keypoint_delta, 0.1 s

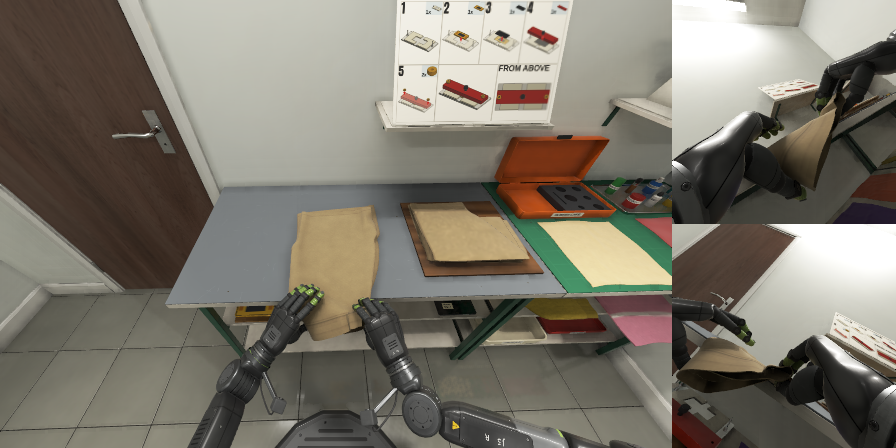R 56 568 273, -38 46 80, -20 -89 42, 2, tips 16 40 123, 21 56 125, 4 57 125, -12 51 122, -28 52 109. L -57 594 289, 62 36 70, -24 93 -27, 95, tips 15 7 124, 21 -102 125, 4 -102 126, -12 -102 122, -28 -102 104. Base. Head 0 41. Camera 584, 0 70 71, 100 0 0

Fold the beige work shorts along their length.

R500500500499496501501504498t501515494i498489496m500496498r500500500l500500500 L504491496493495503490515503t500498500i500504501m500503500r500503500l500500501 B500500500 E501500
